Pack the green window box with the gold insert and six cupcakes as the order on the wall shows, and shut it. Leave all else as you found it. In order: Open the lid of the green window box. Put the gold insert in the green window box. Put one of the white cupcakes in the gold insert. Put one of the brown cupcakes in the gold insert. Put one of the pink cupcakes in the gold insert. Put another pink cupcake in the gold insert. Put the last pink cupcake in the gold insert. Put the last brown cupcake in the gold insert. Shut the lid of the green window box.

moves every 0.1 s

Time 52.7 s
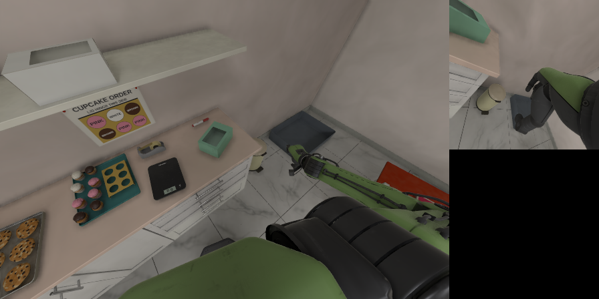C554 R585664356515595526487476596039t515509616i515584616m507544574r490540566e615590263

R471492504502505499500
R471491503501504499500m499500500
R472490503501503499500
R472488502500503500500
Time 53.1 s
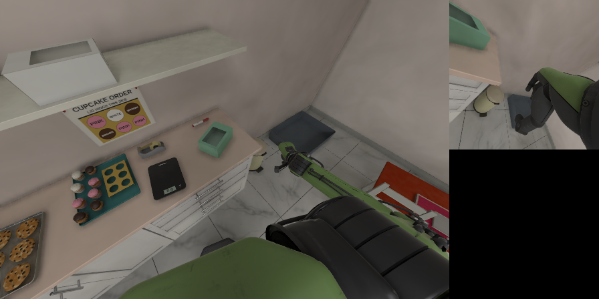C554 R575661357518595526493475597040t515509616i515584616m506544574r490540566e607603261

R472488501500503500500
R473487500499502501500
R474486500499502501500
R474486499
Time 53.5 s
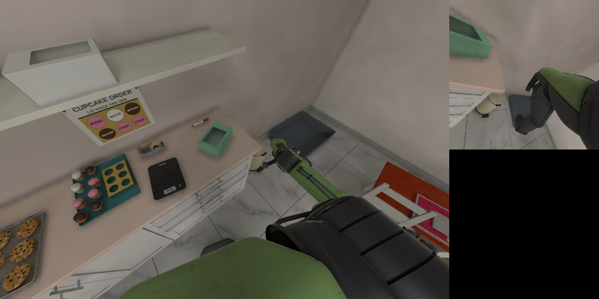C554 R562654358518595524497476597040t515509616i515584616m506544574r490540566e598613261

R474486499498501501500
R475485498
R475484497498500501500
R475484496498499502500
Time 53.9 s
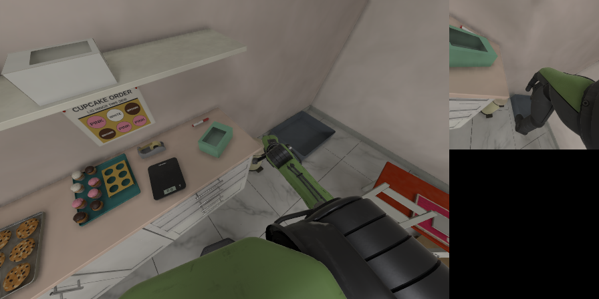C554 R552648357517596522498478598040t515509616i515584616m506544574r490540566e588621264

R476484496498499502500
R476483495498499502500
R476482495498498502500
R477482494498498502500
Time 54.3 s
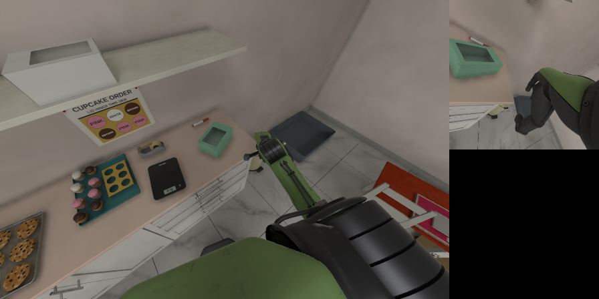C554 R541640354514597520496481598040t515509616i515584616m506544574r490540566e578627267

R478482493498498502500
R478482492497497502500
R478482492498497502500
R479481491498496502500
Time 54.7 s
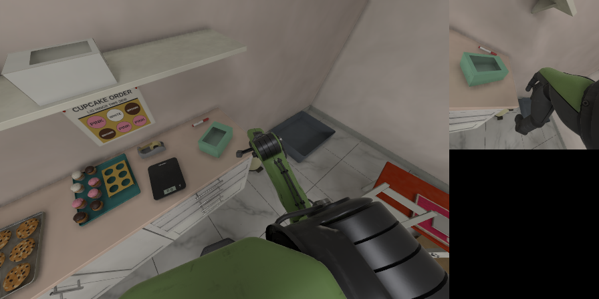C554 R531632351510598517493484598040t515509616i515584616m506544574r490540566e567631271

R480481490498496502500
R480481490498496502500
R480481489498496502500
R483484490498496502500
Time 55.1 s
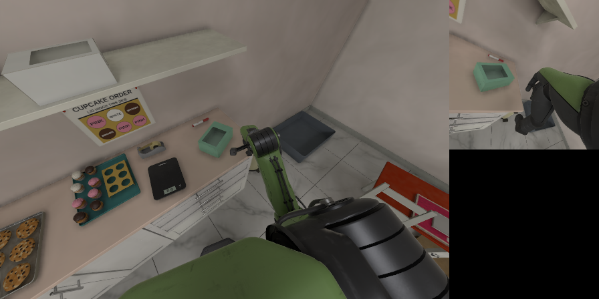C554 R523624346506599515487486598040t515509616i515584616m506544574r490540566e555633275

R488489493499497501500
R493493496499498501500
R497497498
hold
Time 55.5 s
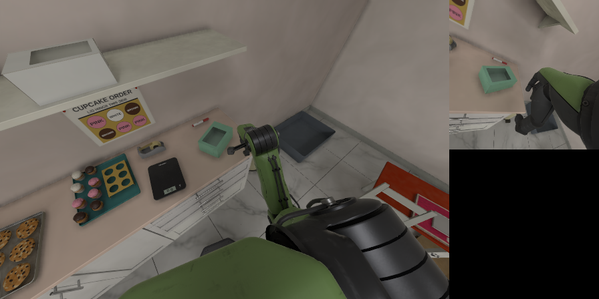C554 R520622345505599514485487598040t515509616i515584616m506544574r490540566e550633277

hold
Ri504495503m500496501r500497502
Rm500500505r500501506
Ri504504502m500502507r499501507
Ri504512501m500503507r499501507
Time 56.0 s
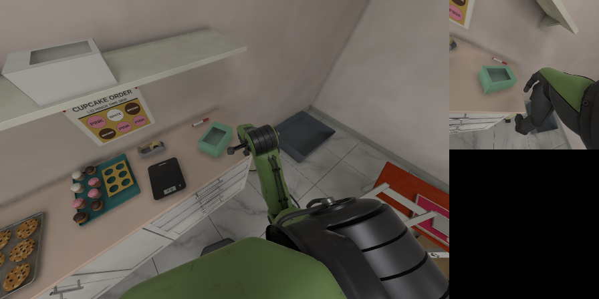C554 R520622345505599514485487598038t515509616i519581619m506543579r490540571e550633277

Rm499503507r499502507
Ri503512500m499503507r499502507
Ri502512499m499504507r499503507
Ri501512498m500504507r500503507
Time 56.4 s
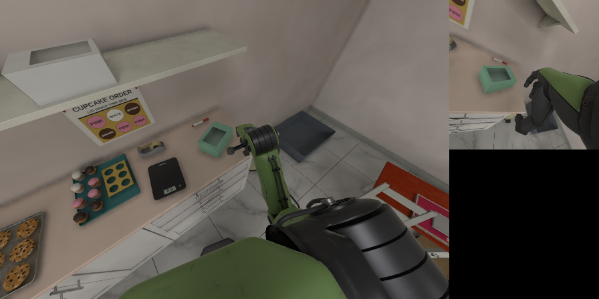C554 R520622345505599514485487598048t515509616i523598619m505547588r488542579e550633277

Ri501512498m500505507r500504507
Ri501512497m500505507r500504507
Ri501512496m500506507r500505507
Ri501511496m500506506r500505506
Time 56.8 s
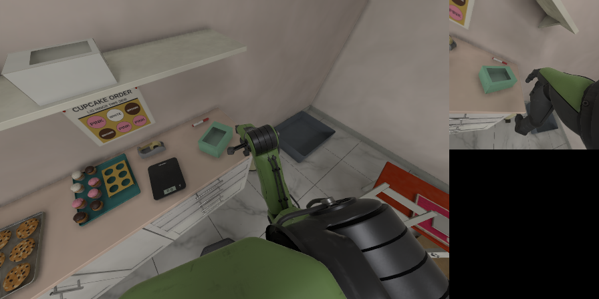C554 R520622345505599514485487598058t514509616i524611617m505552595r488546587e550633277

Rt501500500i501511495m500507506r500506506
Ri501511494m500507506r500506506 B500500496
Ri501511494m500508506r500506506 B500500488
Ri501510493m500508505r500507506 B500500479
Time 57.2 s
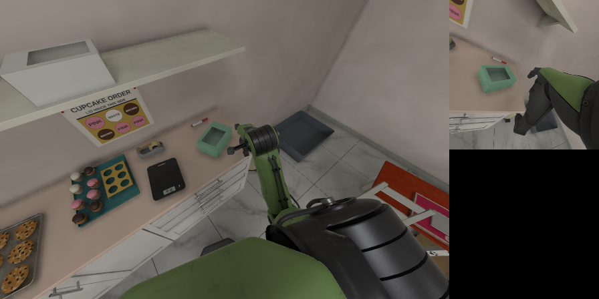C554 R520622345505599514485487598071t515509616i525627609m505562604r488554596e550633277

Ri501509494m500508505r500507505 B500500470
R501500499i501508494m500509504r500508505 B500500462
Rm500509504r499508505 B500500455
Ri501505496m500510504r499508504 B500500448
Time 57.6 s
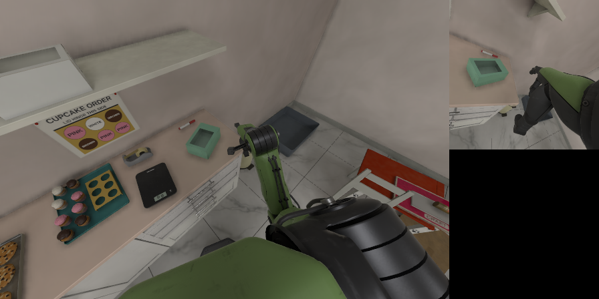C554 R520622345505599514485487598081t515509616i526637602m505572610r488563603e550633277

Ri500504497m500510503r499509504 B500500442
R501500500i500504497m500510503r500509503 B500500436
Ri500503497m500510502r500509503 B500500431
R501500500500500500500m500511502r500510503 B500500426
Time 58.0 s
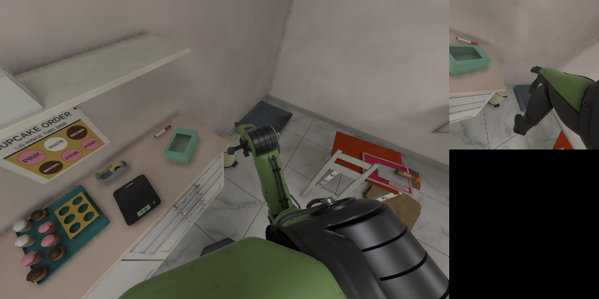C554 R521622345505599514485487598089t515509616i526642599m505583614r487573607e552633275

Rm500511501r499510502 B500500422
Rm500511501r499510502 B500500420
Rm500511500r499510501 B500500418
Rm500511499r499511500 B500500417
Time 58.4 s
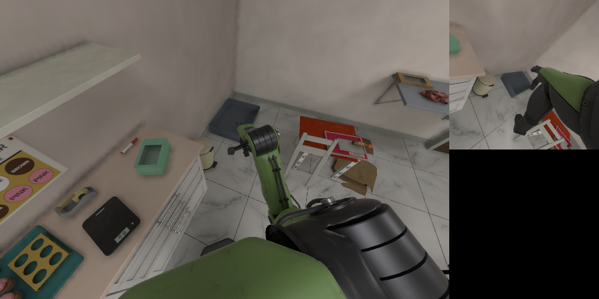C554 R521622345505599514485487598096t515509616i527643597m505599616r486587610e550633277

Rm500511499r499511500 B500500416
Rm500508500r499511499 B500500418
Rm500505500r500511499 B500500420
Rm500504501r500510499 B500500422
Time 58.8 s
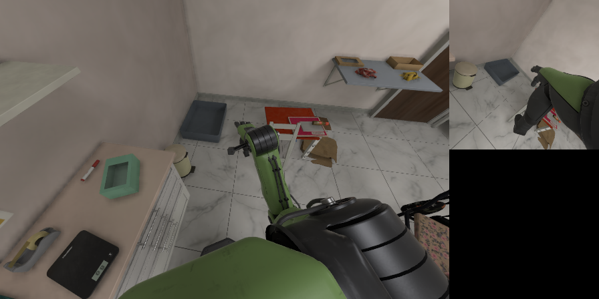C554 R521622345505599514485487598096t515509616i527643597m505610615r485601610e550633277

Rm500504501r500507499 B500500425
Rm500504501r499506500 B500500430
Rm500504501r499504500 B500500435
Rm500504501r500504501 B500500442
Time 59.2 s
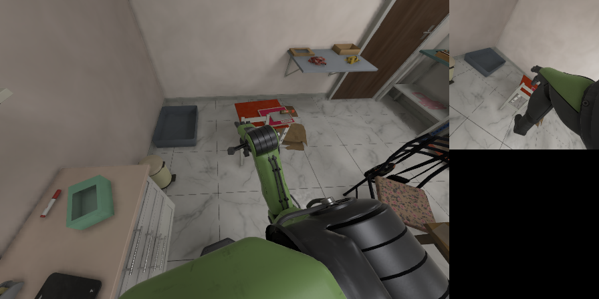C554 R520622345505599514485487598096t515509616i527643597m505615616r485609609e550633277

Rm500504500r500504500 B500500448
Rm500504500r500504500 B500500455
R499499500m500504500r500504500 B500500462
Rm500504500r500504500 B500500470
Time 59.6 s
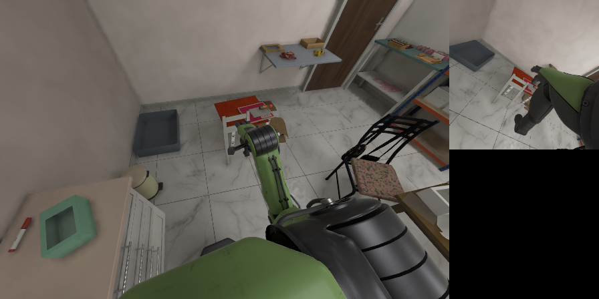C554 R520622345505599514485487598096t515509616i527643597m505619617r485614609e551633276

Rm500504500r500503500 B500500479
Rm500504500r500503500 B500500487
R499500500m500504500r500503500 B501500495
Rm500504500r500503500 B508500499
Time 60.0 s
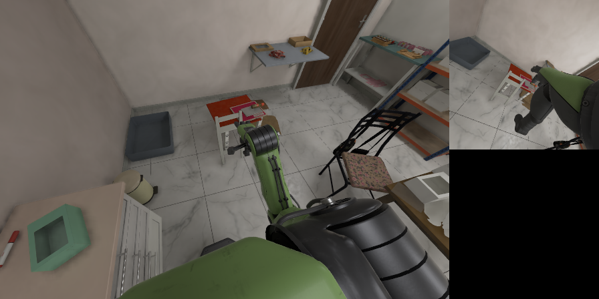C554 R520622345505599514485487598096t515509616i527643597m505626617r485619609e550633277

Rm500504499r499504500 B520500501
Rm500504499r499504500 B533500501
Rm500504499r499504499 B545500500
Rm500504499r500504499 B554500500
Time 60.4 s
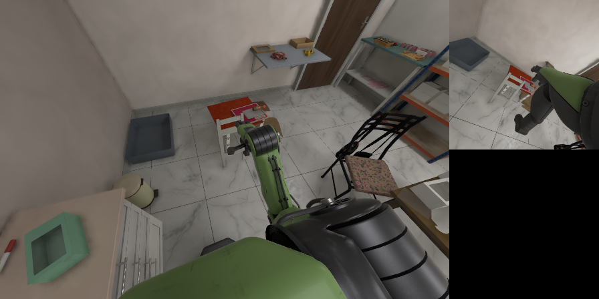C553 R520621345505599514485487598096t515509616i527643597m505630616r484623609e549633281

Rm500504499r500504499 B560500500
Rm500504499r500504499 B563500500
Rm500504499r500504499 B563500500
Rm500504499r500504498 B558500500
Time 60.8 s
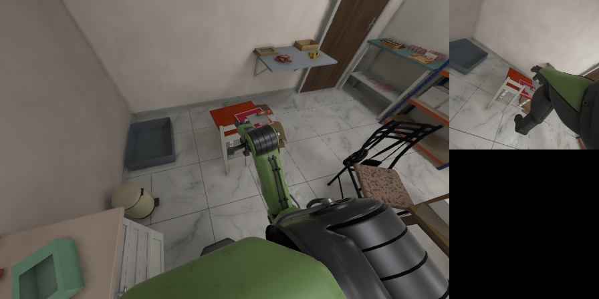C554 R520622345505599514485487598096t515509616i527643597m505636614r484629608e550633277

Rm500504498r500504498 B551500500
Rm500504498r500504498 B543500500
Rm500504498 B531500500
Rm500504498r500503499 B518500500
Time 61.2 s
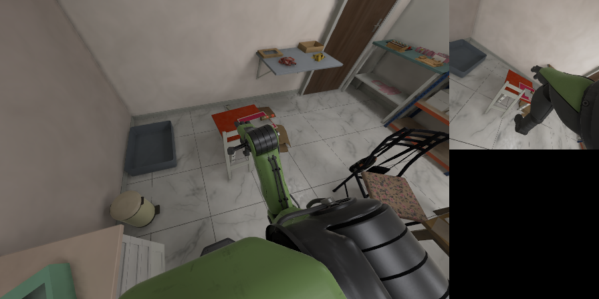C554 R520622344505599513485488598096t515509616i527643597m505641612r484634605e551633276

Rm500504498r499503498 B506500501
Rm500504497r499503498 B500500505
Rr499504498 B499500511
B500500519
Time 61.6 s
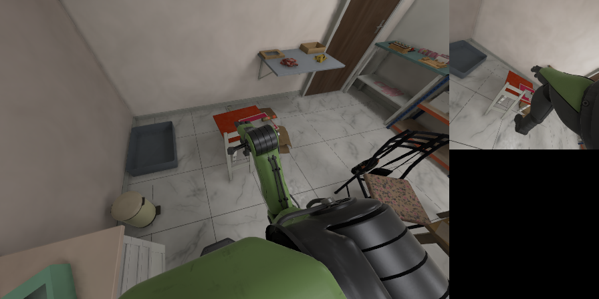C553 R520621345505599514485487598096t515509616i527643597m505646609r483638603e550633278

Rr500503498 B500500526
R498501503r500504496 B500500533
Rr500504496 B500500539
B500500545
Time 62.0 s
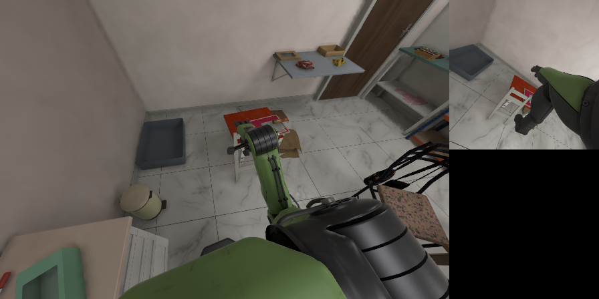C554 R520622345505599514485487598096t515509616i527643597m505647608r482643599e550633277

Rr500502498 B500500551
R499500500500499500500 B500500556
B500500561
B500500566
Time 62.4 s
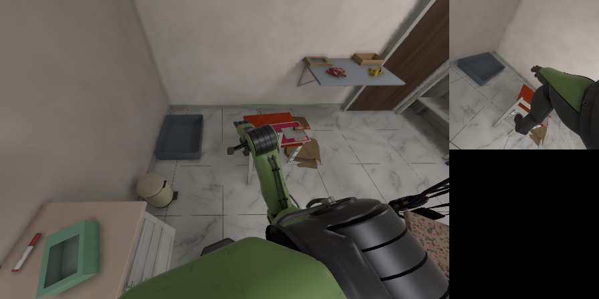C554 R520622345505599514484487598096t515509616i527643597m505647608r482645597e548633278

B500500570
R499500499 B500500573
B500500576
B500500579
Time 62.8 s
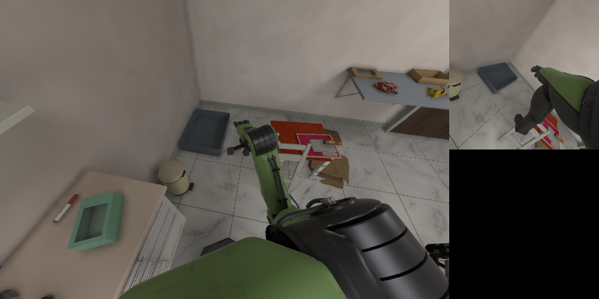C554 R520622345505599514484487598096t515509616i527643597m505647608r482645597e549633277

B500500582
B500500584
B500500585
B500500585
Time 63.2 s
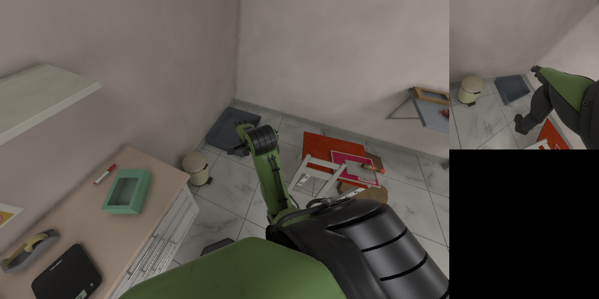C554 R520622345505599514484487598096t515509616i527643597m505647608r482645597e548633278

B500500585
B500500584
B500500584
B500500582
